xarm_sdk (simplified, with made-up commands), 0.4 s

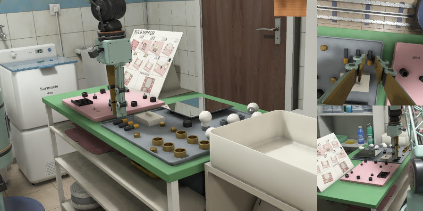R 393 -710 59, 0 0 -100, 5 100 0, 28. Base. Camera -164 -1891 430, 50 82 -27, 84 -53 -7
arm.set_servo_cartesian([393.4, -710.3, 59.2, 180.0, 0.0, 177.3])
arm.set_gripper_position(136)
base.move(0.0, 0.0, 0.0)

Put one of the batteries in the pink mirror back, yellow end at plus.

arm.set_servo_cartesian([394.3, -710.6, 48.9, 180.1, 0.0, 178.8])
base.move(0.1, -0.1, 0.0)
